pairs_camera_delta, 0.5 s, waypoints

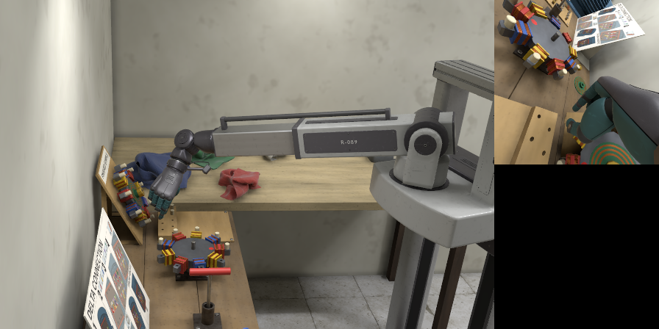R -258 149 1856, -32 84 43, -23 38 -90, 3, tips 15 32 121, 16 64 122, 6 36 86, -9 31 77, -18 32 70. Base. Camera 986, 7 -91 -40

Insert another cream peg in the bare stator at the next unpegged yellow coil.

position x=-14 y=-11 z=+109 rotation rx=-0.1 ry=+3.2 rz=+1.2 grip=+4 thumb thumb_x=+0 thumb_y=-4 thumb_z=+0 index index_x=+0 index_y=+3 index_z=+0 middle middle_x=+0 middle_y=+1 middle_z=+1 ring ring_x=+0 ring_y=+0 ring_z=+0 little little_x=+0 little_y=+1 little_z=+1 | base forward=+0 left=+0 turn_left=+0.0
